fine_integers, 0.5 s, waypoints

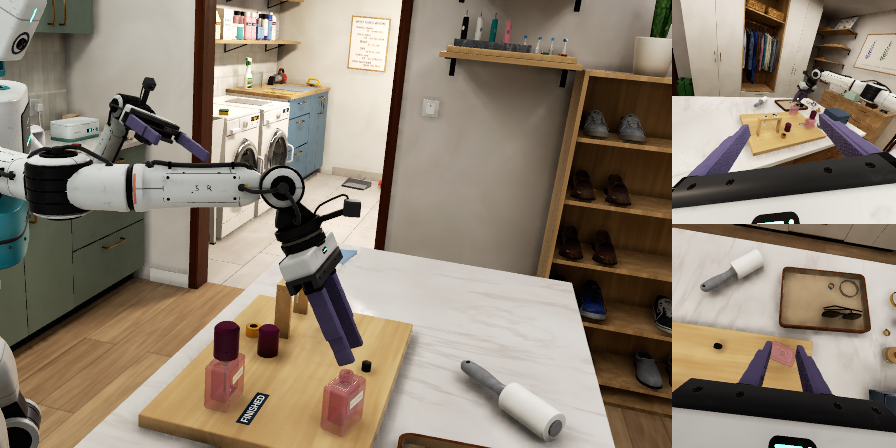R 607 -653 156, 38 -27 -88, -59 -81 0, 44. L 453 4 324, 38 -90 -20, -84 -42 35, 128. Camera 245 -1423 603, 37 88 -29, 93 -36 9
60722,-65335,15611,27707,-9037,6927,4433,45318,365,32398,17629,-7599,11325,12800

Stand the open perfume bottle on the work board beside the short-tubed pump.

60733,-65432,11751,27672,-9018,6904,4433,45322,337,32384,17628,-7598,11325,12800
